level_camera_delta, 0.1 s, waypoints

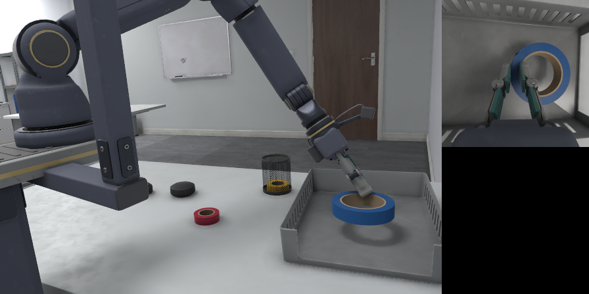R 269 265 689, 49 82 -31, -33 -15 -93, 15. Camera 349, -2 23 97, 100 8 0

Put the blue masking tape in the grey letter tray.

R500527500497500502485
